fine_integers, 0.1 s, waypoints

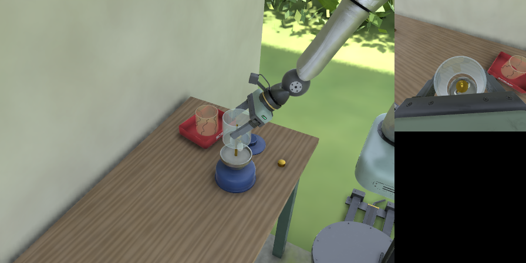R 497 300 242, 65 37 -66, 50 -86 0, 88. Base. Camera 117 1059 940, 43 -63 -65, -85 -53 -5
49691,29987,24248,-25927,-7004,-11723,8814,0,0,0

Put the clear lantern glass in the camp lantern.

49706,29919,18925,-25889,-7090,-11686,8500,-1,21,0
